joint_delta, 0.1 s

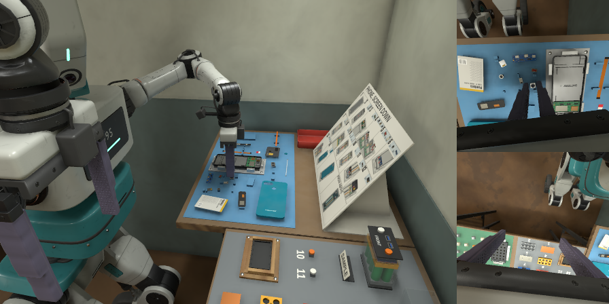R joints 10 134 22 108 -37 101 -152, 292 -330 285, 0 0 -100, 0 100 0, 128. L joints 111 57 -107 118 -80 85 -116, 394 242 30, 0 0 -100, -8 100 0, 18. Torso joints 248. Base. Camera 522 -582 568, -14 86 -49, 99 14 -3

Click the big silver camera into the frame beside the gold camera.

L499501501500499498497500 B500500500
